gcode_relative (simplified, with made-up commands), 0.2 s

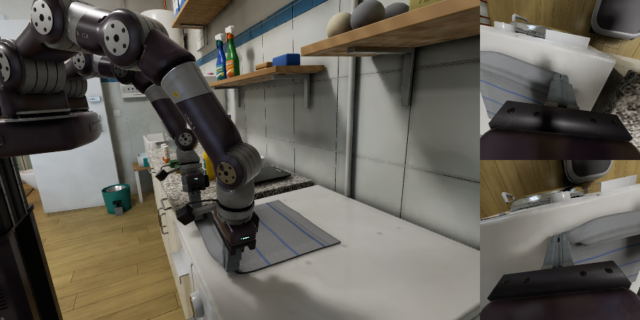R 384 -475 31, -3 24 -97, 1 97 24, 3. L 381 -221 31, -3 -28 -96, 1 96 -28, 3. Camera 233 -906 357, 38 89 -24, 91 -41 -6

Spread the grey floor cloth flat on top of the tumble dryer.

T1 G91 G1 X-8.5 Y0.2 Z-1.0 A0.0 B0.0 C0.0 S0.0
T2 G91 G1 X-6.6 Y0.1 Z-1.1 A0.0 B0.0 C0.0 S2.4
